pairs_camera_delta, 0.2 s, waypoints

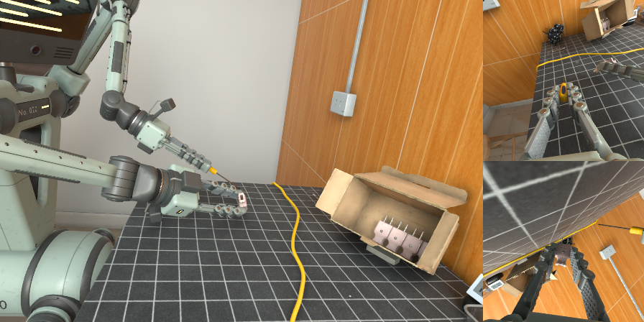R -14 88 646, 75 24 62, -16 -84 52, 28. L -96 7 748, 81 53 25, 10 29 -95, 14. Camera 314, 10 -95 -29

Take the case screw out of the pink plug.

R: position x=+0 y=+1 z=+1 rotation rx=-12.7 ry=-1.9 rz=-14.0 grip=-28 | L: position x=+1 y=+0 z=+0 rotation rx=+0.0 ry=-0.2 rz=-0.1 grip=-14
